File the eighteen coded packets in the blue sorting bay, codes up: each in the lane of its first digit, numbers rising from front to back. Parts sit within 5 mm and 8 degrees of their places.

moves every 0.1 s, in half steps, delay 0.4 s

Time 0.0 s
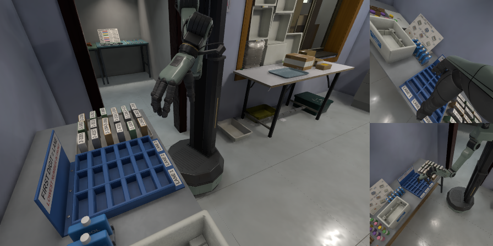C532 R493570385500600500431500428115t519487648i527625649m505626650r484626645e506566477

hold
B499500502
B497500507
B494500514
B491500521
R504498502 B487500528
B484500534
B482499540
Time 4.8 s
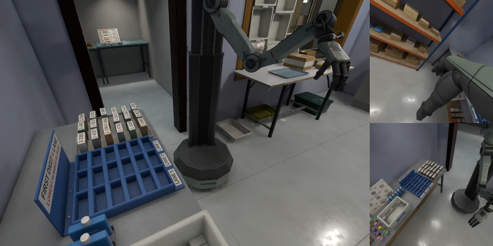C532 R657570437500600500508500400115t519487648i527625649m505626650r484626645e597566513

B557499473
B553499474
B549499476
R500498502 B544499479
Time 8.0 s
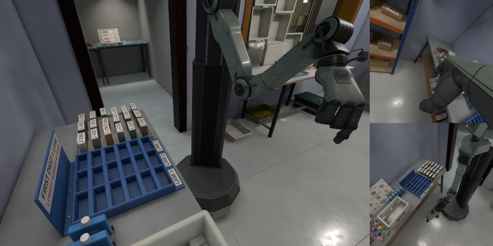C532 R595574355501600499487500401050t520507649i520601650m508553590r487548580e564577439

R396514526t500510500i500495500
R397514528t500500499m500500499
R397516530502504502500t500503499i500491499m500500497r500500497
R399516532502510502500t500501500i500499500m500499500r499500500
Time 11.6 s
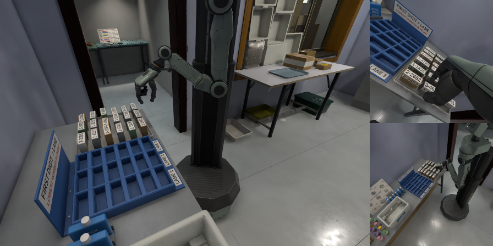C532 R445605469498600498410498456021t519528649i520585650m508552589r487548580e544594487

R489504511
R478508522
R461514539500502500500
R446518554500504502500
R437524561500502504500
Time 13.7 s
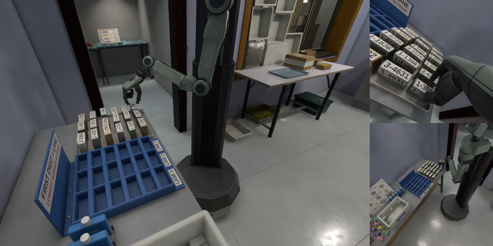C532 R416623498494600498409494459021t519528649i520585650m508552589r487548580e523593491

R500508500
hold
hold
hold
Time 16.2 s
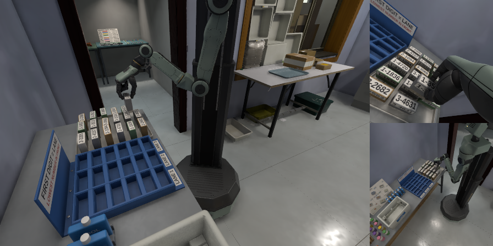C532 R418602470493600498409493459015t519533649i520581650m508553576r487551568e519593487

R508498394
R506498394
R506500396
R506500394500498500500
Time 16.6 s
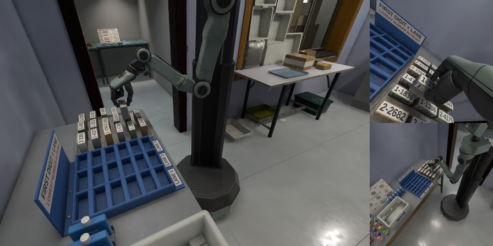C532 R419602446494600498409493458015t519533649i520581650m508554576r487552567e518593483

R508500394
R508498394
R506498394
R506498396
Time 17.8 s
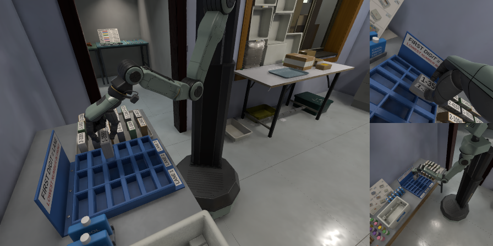C532 R423602376494600498410494457015t519533649i520581650m508554575r487552567e504582452

R508516402
R506540430
R501560462
R499556488
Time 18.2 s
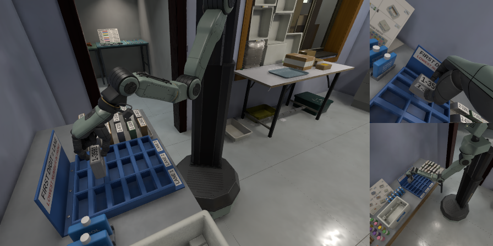C532 R424602355494600499410494457015t519533649i520581650m508554575r487552567e501576441

R498536498
R500518502
hold
R500500502
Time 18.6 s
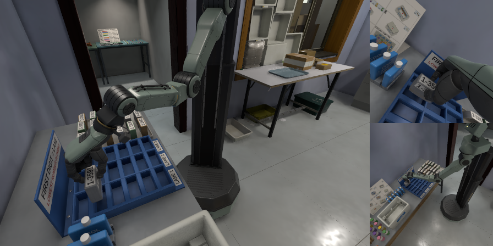C532 R425613342494600499410494457015t520533649i520581650m508554575r487552567e500569431

hold
R498500502500498500500
hold
R500502500
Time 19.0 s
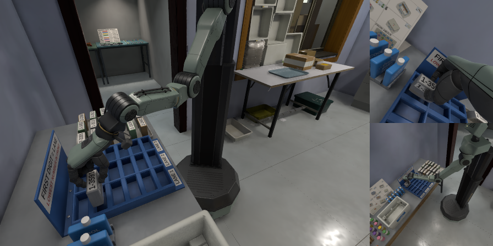C532 R425615342494600498410494457015t520533649i520581650m508554575r487552567e500570432

R502508500
R502520500
R500532502
R500542502
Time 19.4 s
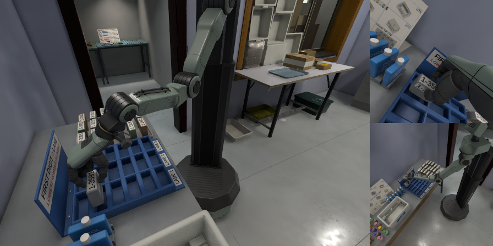C532 R425615342494600498410494456015t520533649i520581650m508554575r487552567e500570432

R500544500
R500540500
R500528500
R500516502
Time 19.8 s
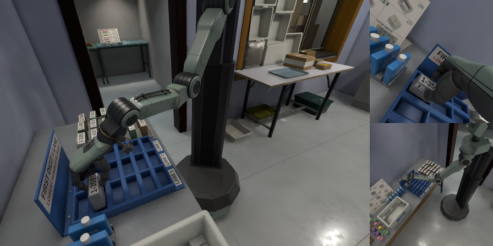C532 R425622342494600498410494456015t520533649i520581650m508554575r487552567e500571433

hold
hold
R502502500t501511498i502489498
Rt500504499i500496499
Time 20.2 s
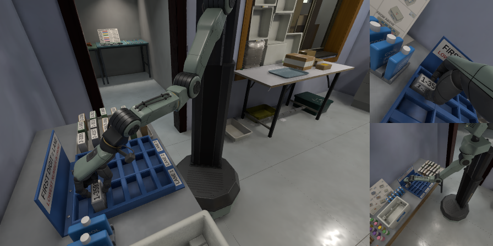C532 R425629342494600498410494456015t520533649i520581650m508554575r487552567e500571433

Rt500499500i500501500
R500502500
Rt500499500
Rt500499500i500501500
Rt500498500i500502500
hold
R500496500t501498500m500500501r500499501
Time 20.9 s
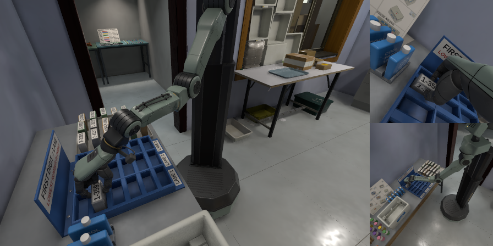C532 R425629342494600498410494456018t519532649i520583650m508554575r487552567e501571433

R500480500t501498500m500499506r500498506
R498462504t500498500m500498509
R486446519m500498509r500499507
R475442542m500500507r500499506
R459462565502498498500m500500503r500499505
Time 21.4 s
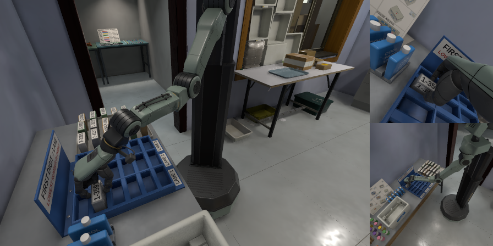C532 R425627342494600498410494456021t520529649i520585650m508554578r487550569e501571433

R447488582502498496500m500500503r500500503
R443500590r500500502
R443500588502500496500
R445500590502500496500
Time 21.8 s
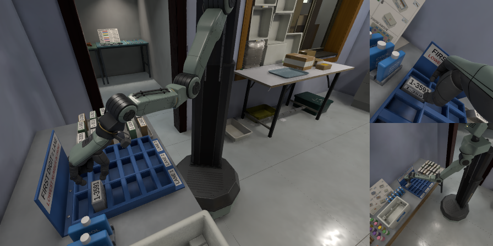C532 R421617348494600498410493456022t520528649i520585650m508552587r487549577e500572436

R445498590502498496500
R445500590502498496500
R443500588502500496500
R443500588502500496500
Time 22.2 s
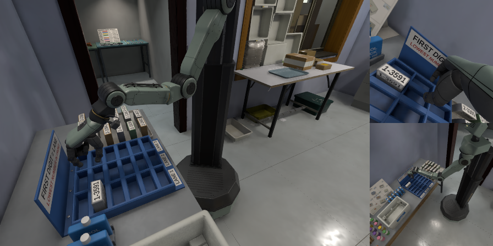C532 R407617371497600499411497455022t520528649i520585650m508552589r487548580e495577448

R445500588502500496500
R445500590502498496500
R445500590502498496500
R445500588502500496500
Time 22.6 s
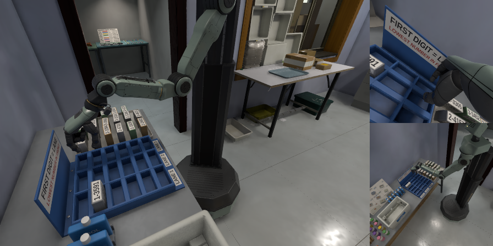C532 R397617388500600500411500454022t520528649i520585650m508552589r487548580e491577454

R445500588502500496500
R443498588
R445498590502500498500
R445500590504500496500
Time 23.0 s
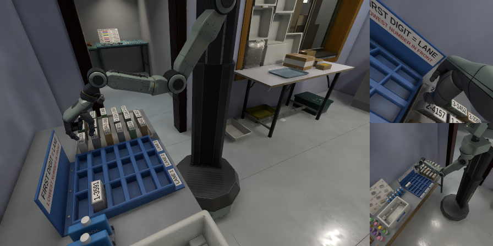C532 R385617408503600501412503453022t520528649i520585650m508552589r487548580e484576461

R445500590502498496500
R445498588502498498500
R445498588502500498500
R445498588502500498500
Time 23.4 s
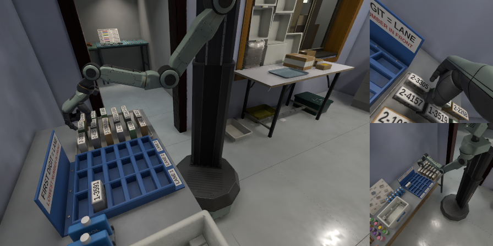C532 R371617430506600503412507453022t520528649i520585650m508552589r487548580e474571470

R445500588502500498500
R451506580
R459512567500500500500
R472518544
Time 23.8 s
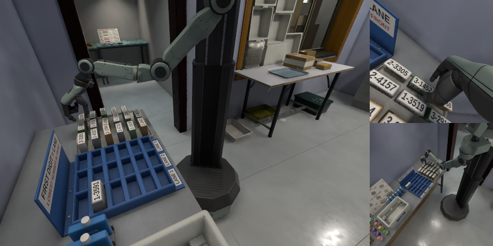C532 R359617450508600504413509452022t520528649i520585650m508552589r487548580e463563478

R486520519
R498514506
hold
hold
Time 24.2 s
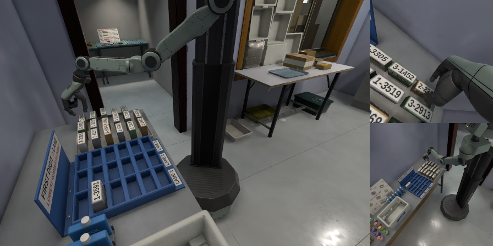C532 R350619465510599505413511452022t520528649i520585650m508552589r487548580e454553484

hold
R500510498
R498520498
R498528498
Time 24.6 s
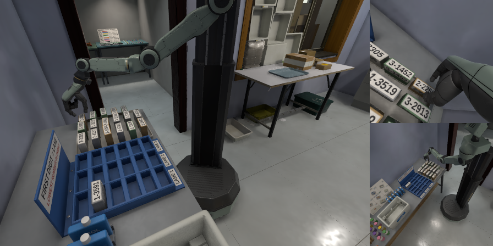C532 R350621465509599505413510452022t520528649i520585650m508552589r487548580e454553485

R500530500
R502526500
R500516500
R500508500
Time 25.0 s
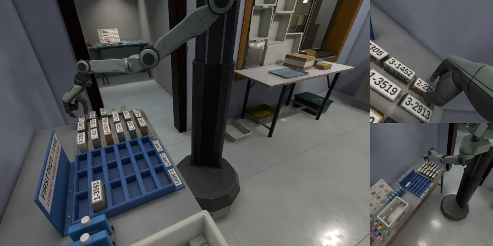C532 R349624465509599505413510452022t520528649i520585650m508552589r487548580e453552484

hold
hold
R500500500
hold
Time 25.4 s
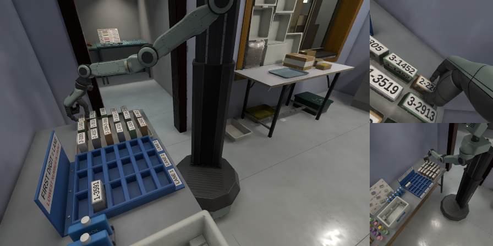C532 R349629465509599505413510452022t520528649i520585650m508552589r487548580e452550484

Rt500502500i500499500
R500502500t500505500i500496500
R500506500
R500510500t500504500i500496500
R500510500t500501500i500499500
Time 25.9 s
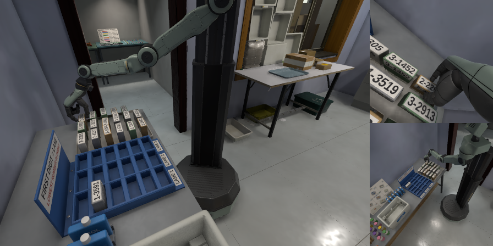C532 R349629465509599505413510452021t520528649i520585650m508552589r487548580e452550484

Rt500506499i500494499m500501499r500500499
R500498500t501512497i502489497m500500496r500500496
R502484500t501515496i502486496
R500462500m500500496r500500496
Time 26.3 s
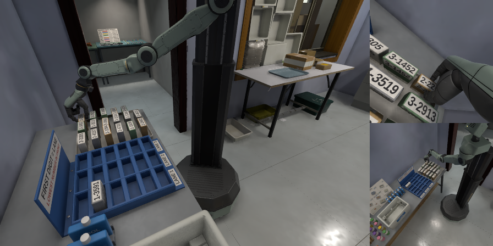C532 R349631465509599505413510452017t520531649i520582650m508552589r487548580e451548484

R500432500t501515496i502485496m500500496r500500497
R500408500m500500496r500500497
R504400498m500500496r500501497
R511404493
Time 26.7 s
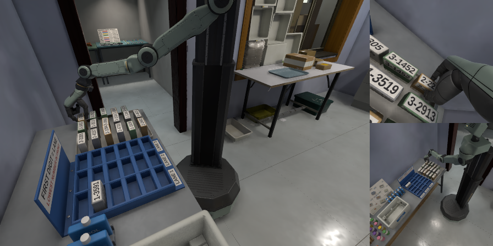C532 R349628465509599505413510452014t520533648i520581650m508552585r487549575e453551484

R532436474m500500496r500501497
R556472456
R571492443m500501497r500501497
R577496438500500500500
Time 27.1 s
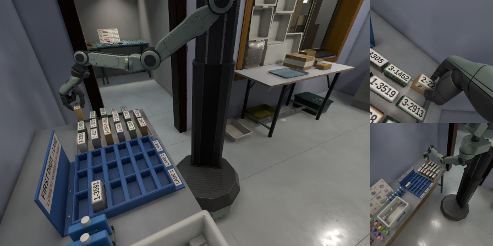C532 R350607465508600505413509452014t520533648i520581650m509552580r487549572e455554484

R583500436
R585502437500502498500m500501499r500501499
R583502434
R583502434
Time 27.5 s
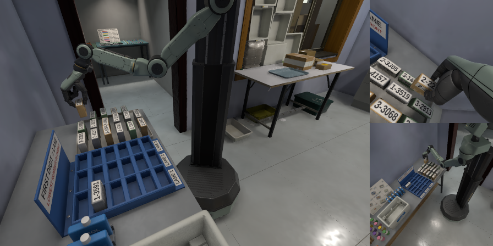C532 R364603453507600505413509452015t520533648i520581650m509553576r487551568e466566479

R583502434500500498500
R583502434500502498500
R583500434
R583500434
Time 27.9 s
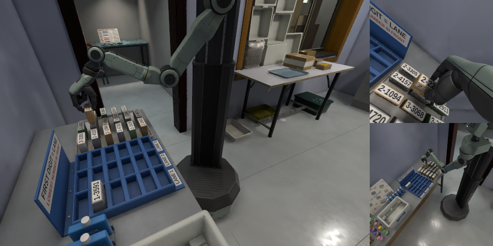C532 R380603441507600505412509453015t520533648i520581650m509554575r487551567e477574475

R581502434500500500500
R581502436
R583500436498502498500
R583500436498502498500
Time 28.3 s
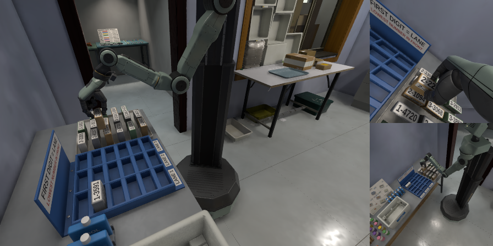C532 R401603425507600505411509454015t520533648i520581650m509554575r487552567e492582469

R581500436
R581500436500500500500
R581500436
R583500436
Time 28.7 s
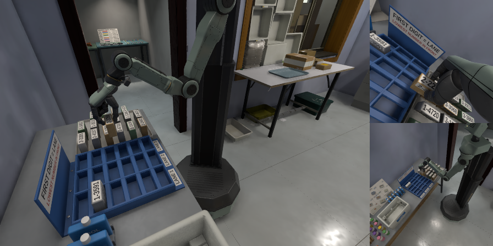C532 R416603413507600504411508455015t520533648i520581650m509554575r487552567e500585467

R581504436
R579514438500502500500
R562534453
R538556471498500498500
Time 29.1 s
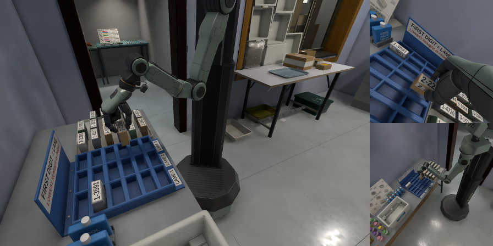C532 R437603396506600504411507456015t520533648i520581650m509554575r487552567e511588463

R517558487
R504544496
R500522500
R500508500
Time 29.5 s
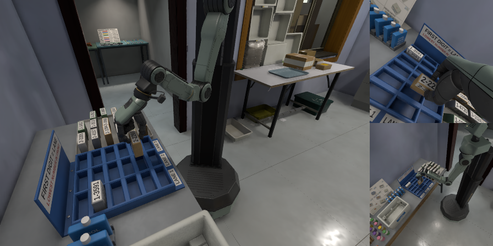C532 R450610386506600504410507457015t520533648i520581650m509554575r487552567e518589462

hold
hold
R500500502
R502506504500500502500
